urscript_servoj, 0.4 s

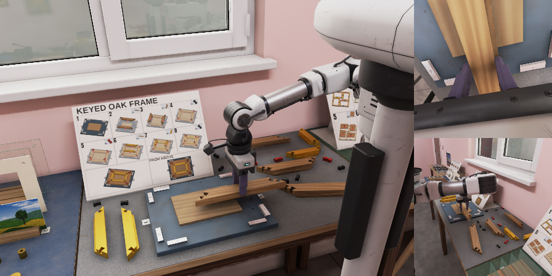R joints 35 101 -99 129 -87 77 3, 569 176 63, 0 -1 -100, 100 0 0, 39. Torso joints 626. Base. Camera -177 466 613, 87 -23 -44, -28 -96 -5
servoj([0.6050, 1.7641, -1.7253, 2.2488, -1.5156, 1.3444, 0.0502])
rq_move(164)
set_torso([0.626])
set_base([0.000, 0.000, 0.0000])

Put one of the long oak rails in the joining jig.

servoj([0.3543, 1.7525, -1.7200, 2.2697, -1.5233, 1.3421, 0.3153])
rq_move(255)
set_base([0.000, 0.000, 0.0001])
